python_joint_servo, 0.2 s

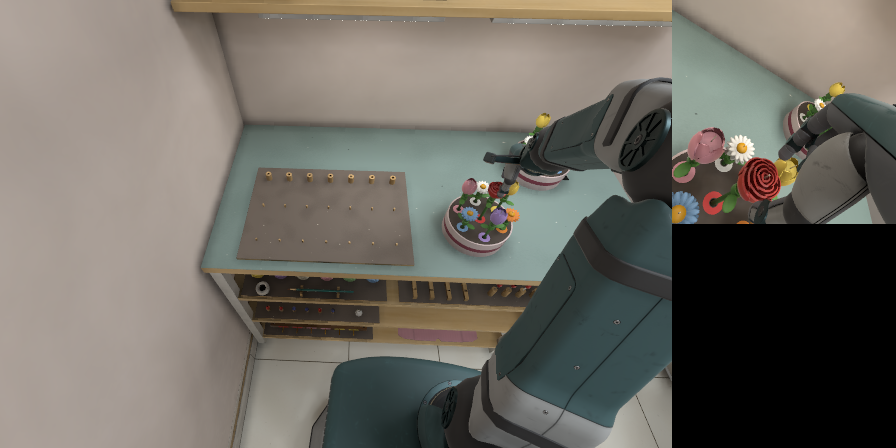R joints 16 18 117 8 0, 577 -133 216, 0 0 -100, 96 -28 1, 30, tips 15 15 125, 15 77 125, 6 43 74. Torso joints 629. Camera 12 183 790, 56 8 -82, 14 -99 0
arm.servo_j([0.281, 0.308, 2.037, 0.146, 0.000])
arm.gripper.move(0.030)
arm.move_thumb(0.015, 0.015, 0.125)
arm.move_index(0.015, 0.077, 0.125)
arm.move_middle(0.006, 0.043, 0.074)
torso.move(0.629)

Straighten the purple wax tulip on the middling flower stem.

arm.servo_j([0.317, 0.196, 2.098, 0.196, -0.001])
arm.gripper.move(0.032)
arm.move_index(0.015, 0.079, 0.125)
